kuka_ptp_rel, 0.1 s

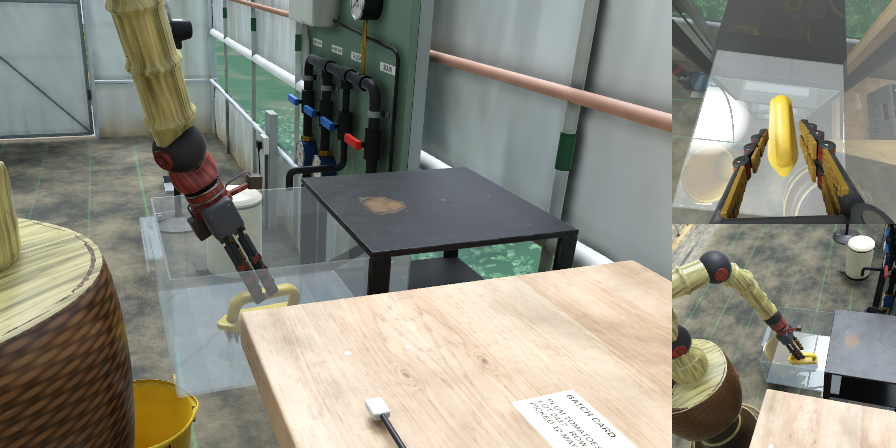R joints -4 2 80 78 97 -19 120, 538 -55 768, 31 -30 -90, -60 -80 6, 50. Torso joints 248. Camera -317 -603 1282, 84 39 -37, 43 -90 4

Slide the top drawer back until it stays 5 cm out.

PTP_REL {A1 -0.68, A2 -1.58, A3 -3.21, A4 4.17, A5 2.35, A6 -0.36, A7 -1.82}
